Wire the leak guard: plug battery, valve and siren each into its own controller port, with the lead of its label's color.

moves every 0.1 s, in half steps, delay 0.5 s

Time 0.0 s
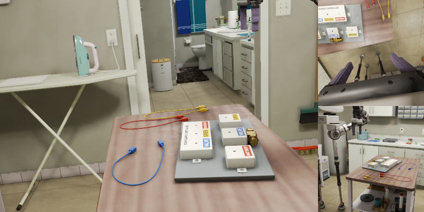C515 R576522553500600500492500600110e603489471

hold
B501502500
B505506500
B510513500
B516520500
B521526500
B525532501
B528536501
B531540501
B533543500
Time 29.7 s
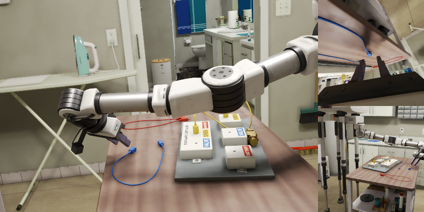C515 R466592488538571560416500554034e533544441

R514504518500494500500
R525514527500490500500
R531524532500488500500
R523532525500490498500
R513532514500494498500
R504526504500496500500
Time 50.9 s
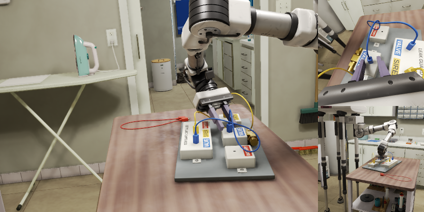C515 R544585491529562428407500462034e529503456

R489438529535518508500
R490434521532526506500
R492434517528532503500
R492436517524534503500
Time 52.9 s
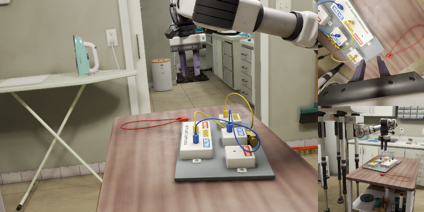C515 R521553535505600494416508553034e531501450

R475538545512534481500
R480552534510536481500
R487564523510534479500
R492568515511532477500
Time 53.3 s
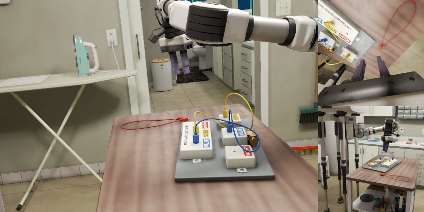C515 R514554547516599502432510573034e527509460

R495574509511526471500
R497574506512518467500
R498572504510508463500
R500566504510502463500
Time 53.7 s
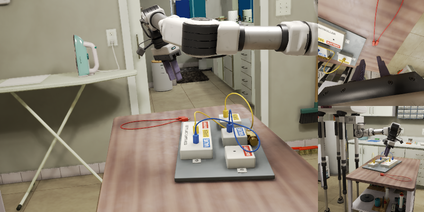C515 R510563555531595504454511588034e524519469

R500560502510498465500
R500552500507496471500
R500540500505498478500
R502530502503498488500
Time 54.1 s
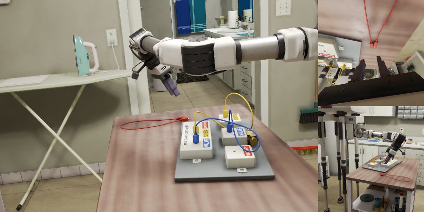C515 R509578556552585506469513594034e524532475

R500518500503500494500
hold
R500502500500500500500
hold
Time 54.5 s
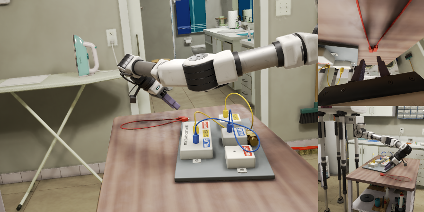C515 R509589556569572511470514594034e526542480

R500500500
hold
hold
R499510494504502502490
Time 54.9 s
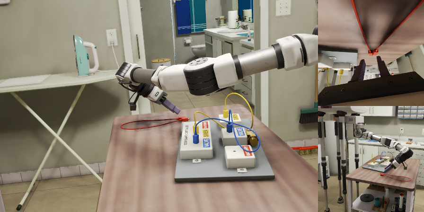C515 R509591556571570512470514595034e526544481

R499522488507502505500
R505538491513504508500
R514544500517506510500
R527534507513504508500
R533516508509502505500
R531512508
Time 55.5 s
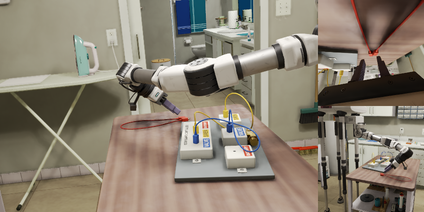C515 R509593555569571513471511595032e527545479

R524514505
R514514504
hold
hold
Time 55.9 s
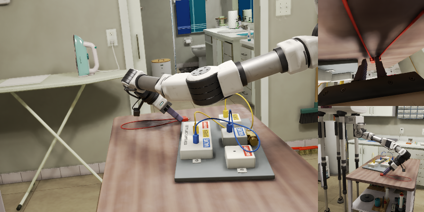C515 R513598556566573518473500596024e528550473

R504506500
R500502498498502500477
R498500498
hold
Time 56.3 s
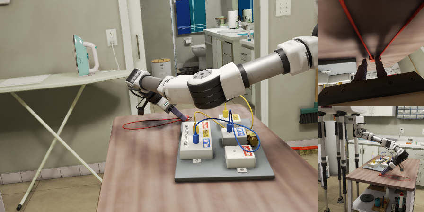C515 R515598556566573520473499596024e528550471

hold
hold
hold
hold
hold
